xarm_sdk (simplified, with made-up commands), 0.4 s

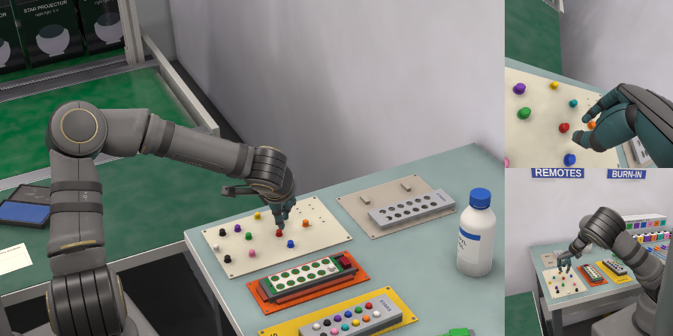R 490 131 40, 2 1 -100, 77 64 2, 7, tips 12 25 104, 13 54 106, 6 36 62. Base. Camera -159 -921 965, 41 73 -55, 84 -53 -8
arm.set_servo_cartesian([489.9, 131.3, 39.9, 178.9, 0.1, 129.6])
arm.set_gripper_position(78)
arm.move_thumb(12.4, 25.0, 104.4)
arm.move_index(12.6, 53.5, 105.7)
arm.move_middle(5.7, 36.4, 62.0)
base.move(0.0, 0.0, 0.0)

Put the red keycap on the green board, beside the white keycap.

arm.set_servo_cartesian([484.7, 137.9, 24.2, 178.9, 0.0, 129.7])
arm.move_thumb(12.5, 24.3, 104.4)
arm.move_index(12.7, 53.0, 105.7)
arm.move_middle(5.7, 36.4, 62.1)
base.move(0.1, 0.1, 0.0)
